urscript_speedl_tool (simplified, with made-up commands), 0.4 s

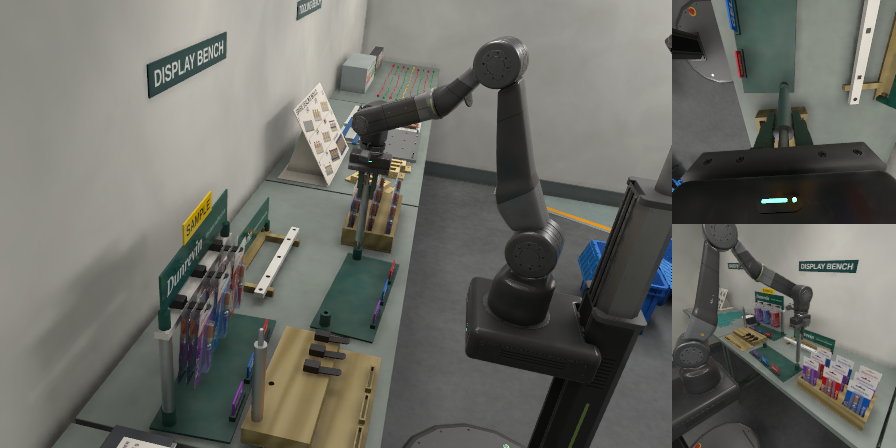R 151 665 1448, 0 100 0, -98 0 19, 22. Base. Camera 880, 5 47 88, 99 -10 0

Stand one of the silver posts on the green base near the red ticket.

speedl(in_tool([-0.001, 0.000, 0.064, 0.00, 0.00, 0.00]), a=5)
rq_move(255)
set_base([0.000, 0.000, 0.000])
